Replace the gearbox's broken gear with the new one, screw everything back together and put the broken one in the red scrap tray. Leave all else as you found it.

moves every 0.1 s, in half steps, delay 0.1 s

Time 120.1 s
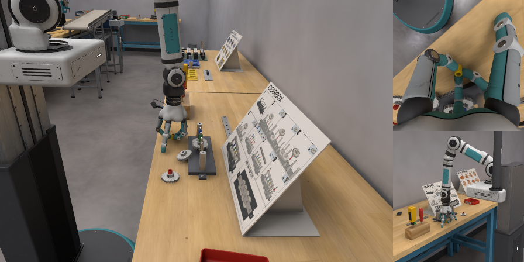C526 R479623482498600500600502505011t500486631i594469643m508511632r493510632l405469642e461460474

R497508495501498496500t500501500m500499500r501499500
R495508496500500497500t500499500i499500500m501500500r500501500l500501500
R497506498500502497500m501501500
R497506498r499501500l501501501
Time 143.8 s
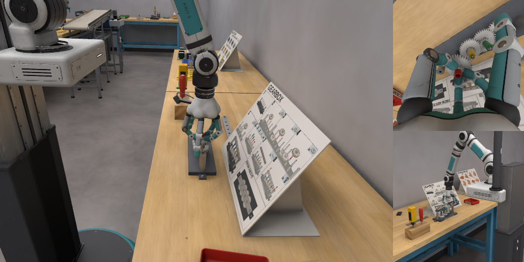C526 R507601442500600501599500515016t500484632i594469643m509513632r491513633l404469642e459448442

R500510497
R498506499
R498502499
hold
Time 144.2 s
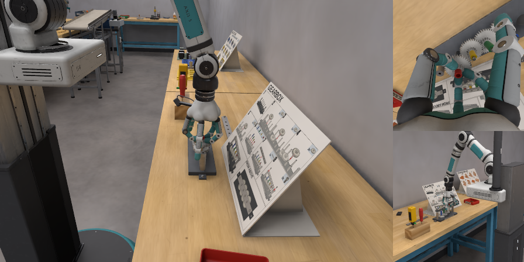C526 R507603442500600501599500515016t500484632i594469643m509513632r491513633l406470643e460450442

hold
R498510499
R498520499
R498526499
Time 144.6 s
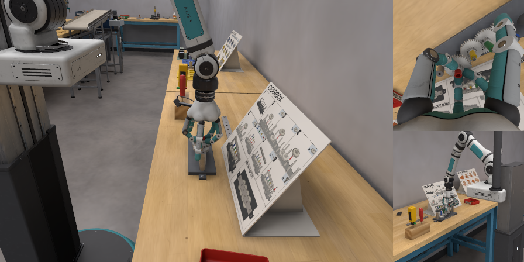C526 R507605442500600501599500515016t500484632i594469643m509513632r490513633l406470643e462451442

R498526499
R498524499
R498520499
hold
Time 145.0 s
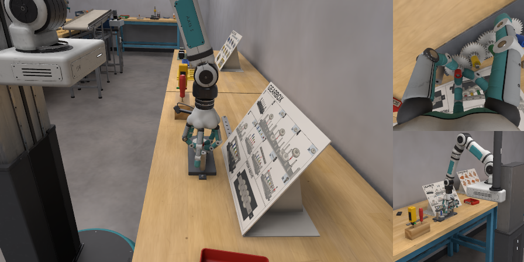C526 R507610442500600501599500515016t500484632i594469643m509513632r490513633l406470643e464455442

R498502499
hold
hold
Rt500502499m499498499
Rt500501500m500499500r501499500
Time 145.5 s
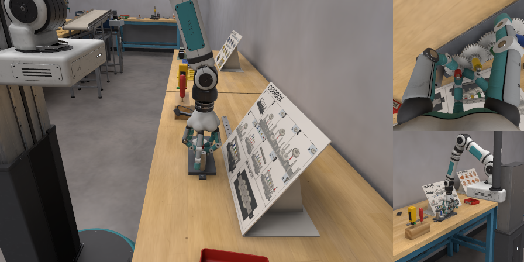C526 R507611441500600501599500515016t500484632i594469643m509513632r490513632l406470643e465456442

Rt500499500m500501500r500501500
Rm500501500
Rm501501500r499501500
R498496499t500499500m501501500r499501500
R498476499t500497500m502503500r498503500
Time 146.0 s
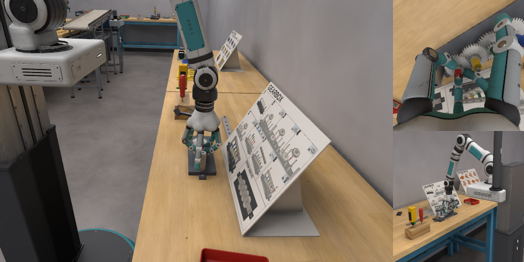C526 R507611442500600501599500515018t500483632i594469643m510514633r490514633l406470643e465456442

R497454500t500492500i506498496m504506500r496506500l494498496
R497444513t500490500i512496492m506508500r494508500l488496492
R496448530i513496491l487496491
R499468563499502502500i511496492l488496491
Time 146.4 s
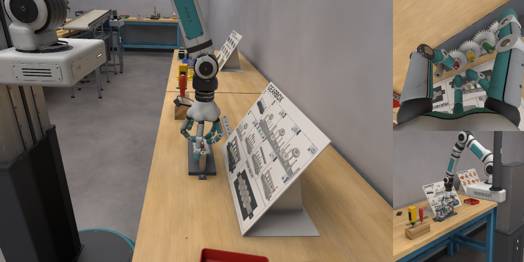C526 R507602444500600501599500515034t500474633i601467638m515520632r485520633l399467639e460450442

R502490591500504500500t500499500i508497493l492497493
R510506606500504500500i506498495l494498495
R523510606502504501500
R534512601502504501500
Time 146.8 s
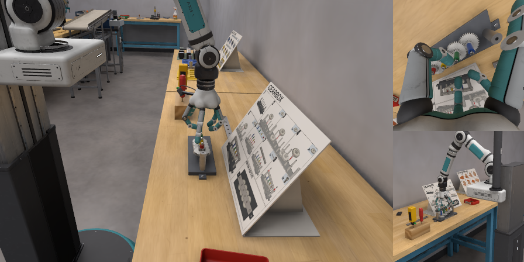C526 R509601463500600500599500513040t500472633i612463630m517522633r483522633l388464630e459449453

R542512598500506500500
R550512594501506498500
R554510592501504498500
R557510592501504498500
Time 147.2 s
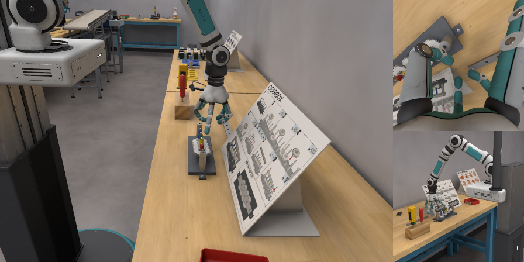C526 R519604485499600500600501509040t500472633i613463629m517522633r483522633l387463629e462457465

R559512590501504498500
R558516587503504500500
R555522582503504500500
R540530562
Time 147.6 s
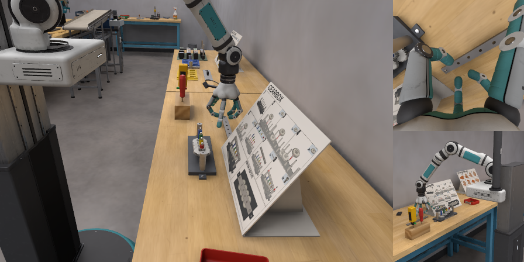C526 R532607505499600500600501505040t500472633i613463629m517522633r483522633l387463629e466469475

R523534539
R509522515
hold
hold
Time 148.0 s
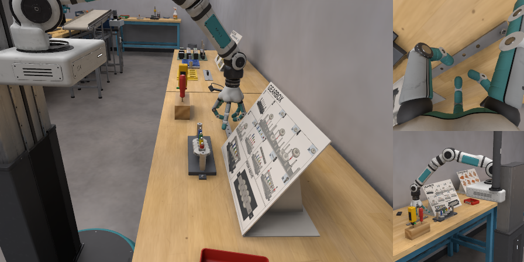C526 R537613512499600500600501505040t500472633i613463629m517522633r483522633l387463629e469481479

hold
hold
hold
R498518499498502499500
R500538497
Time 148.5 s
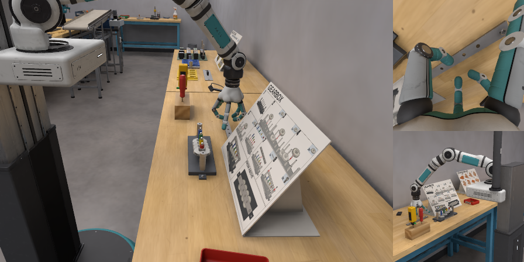C526 R537613512500600500600500505040t500472633i613463629m517522633r483522633l387463629e469481479

R498546499
R498538499
R497530498
R498520499
